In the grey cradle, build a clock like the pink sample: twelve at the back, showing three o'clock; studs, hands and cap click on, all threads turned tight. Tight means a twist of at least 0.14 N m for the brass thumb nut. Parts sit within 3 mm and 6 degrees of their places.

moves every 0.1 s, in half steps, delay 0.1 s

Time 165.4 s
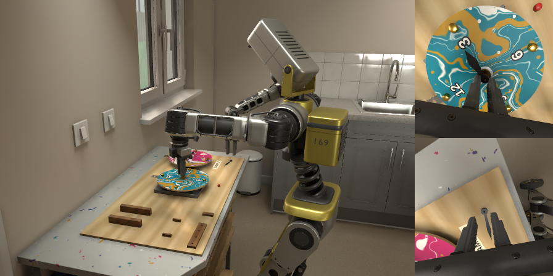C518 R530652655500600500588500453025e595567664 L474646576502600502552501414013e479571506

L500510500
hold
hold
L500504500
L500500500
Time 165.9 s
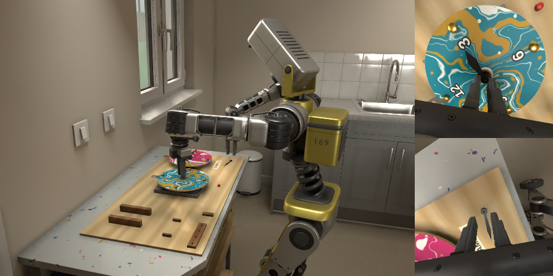C518 R530652655500600500588500453025e595567664 L474647576502600502552501414013e479571506

hold
L499504498500498500500
L499508498e501498502
L500510500e501500502
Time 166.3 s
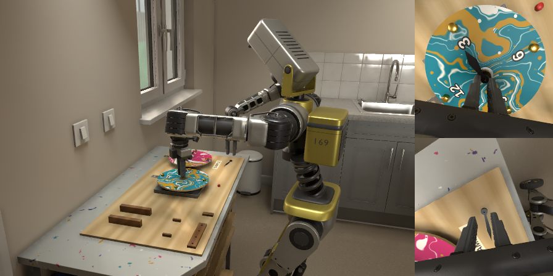C518 R530652655500600500588500453025e595567664 L474647576502600502552501415013e479571506

Le501500502
hold
hold
hold
L500502500500500500510
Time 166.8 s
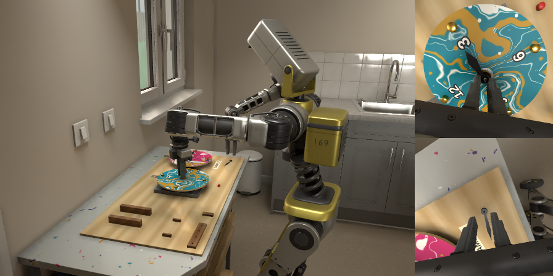C518 R530652655500600500588500453025e595567664 L474648576502600502552501415013e479571506

L500502500500500500507
hold
hold
L500500500
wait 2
L500494500
